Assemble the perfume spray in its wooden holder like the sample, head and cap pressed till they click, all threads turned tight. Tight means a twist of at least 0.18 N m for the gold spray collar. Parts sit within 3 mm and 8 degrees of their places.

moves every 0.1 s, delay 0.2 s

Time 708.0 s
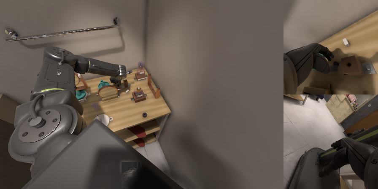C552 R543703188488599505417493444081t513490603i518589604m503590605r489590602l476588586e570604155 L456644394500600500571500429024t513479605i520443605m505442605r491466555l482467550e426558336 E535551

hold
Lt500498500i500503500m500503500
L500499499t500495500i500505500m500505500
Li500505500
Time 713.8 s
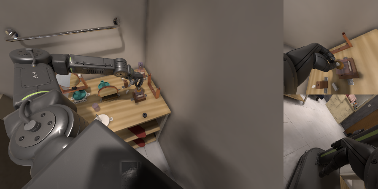C552 R543703188488599505417493444081t513490603i518589604m503590605r489590602l476588586e570604156 L497619366500600500426500433008t513471604i520451606m505451605r492464548l482465544e412553327 E535551

L499502500
L499501501
L500500501
L502500500
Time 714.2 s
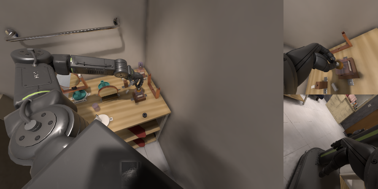C552 R543703188488599505417493444081t513490603i518589604m503590605r489590602l476588586e570604156 L497620366500600500426500433008t513471604i520451606m505451605r492464548l482465544e412553327 E535551

L502500499
L502500497
L500500496
L499500496
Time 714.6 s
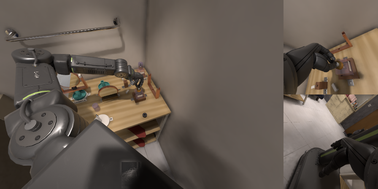C552 R543703188488599505417493444081t513490603i518589604m503590605r489590602l476588586e570604156 L498620367500600500426500433008t513471604i520451606m505451605r492464548l482465544e413553328 E535551

L497500498
L497500500
L498501501
L501502501
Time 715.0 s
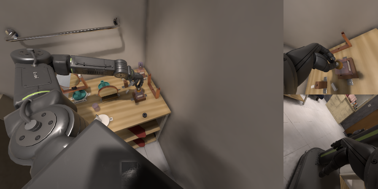C552 R543703188488599505417493444081t513490603i518589604m503590605r489590602l476588586e570604156 L497620366500600500426500433008t513471604i520451606m505451605r492464548l482465544e412553327 E535551

hold
L501502500
Lt500492498i499505499
hold
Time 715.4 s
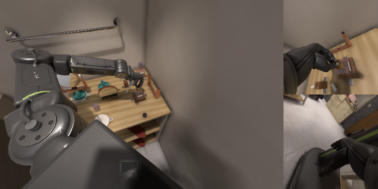C552 R543703188488599505417493444081t513490603i518589604m503590605r489590602l476588586e570604156 L497620366500600500426500433008t513471604i520451606m505451605r492464548l482465544e412553327 E535551

hold
L500502499t501486495i498508497m500506497r500500501
L500503499t502477491i497512495m499511495
L500504499t503474488i497514494m499512494r500500499
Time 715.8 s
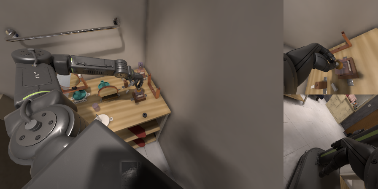C552 R543704188488599505417493444081t513490603i518589604m503590605r489590602l476588586e570604156 L497620366500600500426500433008t513471604i520451606m505451605r492464548l482465544e412554328 E535551

L500506500l500500499
L499508500
L499510500
L500512500
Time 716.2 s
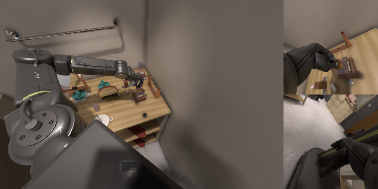C552 R543704188488599505417493444081t513490603i518589604m503590605r489590602l476588586e570604156 L498621366500600501426501433005t512469604i520452606m504451605r492464548l482465544e413554328 E535551

L500513500
hold
hold
hold
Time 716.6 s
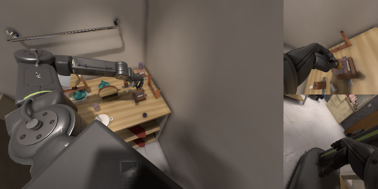C552 R543704188488599505417493444081t513490603i518589604m503590605r489590602l476588586e570604157 L498622366501600501426501433005t512470604i520453605m504451604r492464547l482465543e413554328 E535551

L499506501t502487496i498507498m501506498
L499504501t501500500i500500501m500501500
L500502501t500501500i500499500m500499500
L500500501t500501500i500499499m499498500
Lt500501500i500498499m500498500
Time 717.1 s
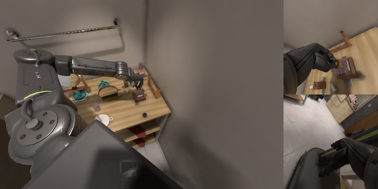C552 R543704188488599505417493444081t513490603i518589604m503590605r489590602l476588586e570604156 L498622366500600501426501433008t512471604i521451606m504450605r492464547l482465543e413554328 E535551

L499495499t500499500i500500499m500501500
L498484498502500500500t500504499i500494500m500495500r500500501l500500501
L495471497504501499500t500511500i500488500m500489501
L483468492510504498500t500516500i500481500m501483501r500502505l500502504
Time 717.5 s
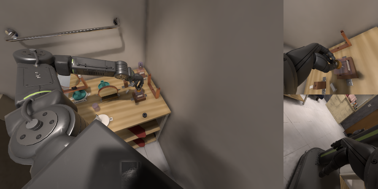C552 R543703188488599505417493444081t513490603i518589604m503590605r489590602l476588586e570604156 L498622366500600500426500433011t512473604i521450605m504449605r492464547l482465543e413554328 E535551

L469473486516506497500t500517501i499483500m501483501r500501503l500501503
L454481479519509498500m501490500l501502503e453511439
L445488476518512500500r500500502l501501502
L441493475513514503500i500499500l501501502
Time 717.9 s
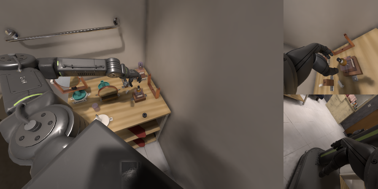C552 R543703188488599505417493444081t513490603i518589604m503590605r489590602l476588586e570604156 L490612363503599514423511437046t512489605i520430605m504431606r492466551l482467547e404554320 E535551

L439496475508516507500
L437499475504516510500r500500502l500500501e478485434
Re499501501 L437500476501517511500l500500501e485481441
L437503477498517512500r500500502e491484447
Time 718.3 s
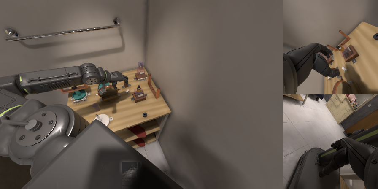C552 R543703188488599505417493444081t513490603i518589604m503590605r489590602l476588586e571604156 L472609357503596528414517452052t512493605i520428605m505429606r492466553l482468549e390555294 E535551

L437507477497517512500e495491453
L439513477496516511500l500499501
L442520478495515510500
L451530482495513509500
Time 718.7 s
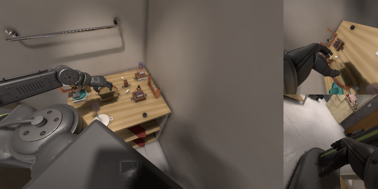C552 R543703188488599505417493444081t513490603i518589604m503590605r489590602l476588586e570604156 L450609348495596529405504470052t512493605i520428605m505429606r492466555l482468550e385550274 E535551

L461537486497511507500
L475539491498508505500
L487534495499505504500
L496522498
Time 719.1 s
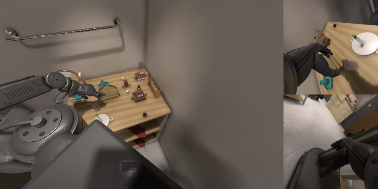C552 R543703188488599505417493444081t513490603i518589604m503590605r489590602l476588586e570604156 L430621341490596526401493488052t512493605i520428605m505429606r492466555l482467550e385551266 E535551

hold
hold
hold
hold
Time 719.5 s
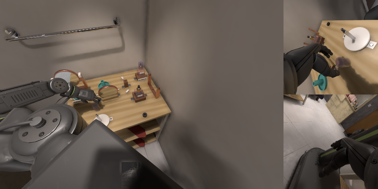C552 R543703188488599505417493444081t513490603i518589604m503590605r489590602l476588586e570604156 L428628340488596526401490491052t512493605i520428605m505429606r492466555l482467550e385553267 E535551

hold
hold
L501500501
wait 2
L501500500
hold
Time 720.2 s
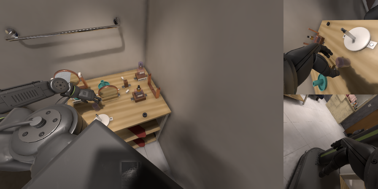C552 R543703188488599505417493444081t513490603i518589604m503590605r489590602l476588586e570604156 L428628340488596525401490491052t512493605i520428605m505429606r492466555l482467550e385553268 E535551

hold
L501508499
L501516499
L500523500e500510505
L500524500t500499500i500503500m501503500
L501521500500501500500t500497500i500504500
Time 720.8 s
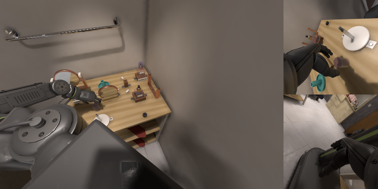C552 R543703188488599505417493444081t513490603i518589604m503590605r489590602l476588586e570604156 L428632340488596525401490491052t512493605i520428605m505429606r492466555l482467550e385553269 E535551

L501516500
L501509500t500497500
Lt500497500i500502500m500503500l500500499
L500501500t500499500i500501500m500501500
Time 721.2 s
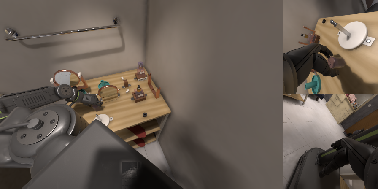C552 R543703188488599505417493444081t513490603i518589604m503590605r489590602l476588586e571604156 L428638340488596526401490492047t512491605i520432605m506431606r492466555l482467550e385556271 E535551

Lt500498500i500502500m500503500
Lt501492499i500505500m499505499r500500499l500500499
Lt500496500m500506500r500501500l500500501
Lt500496500i500505500m500505500
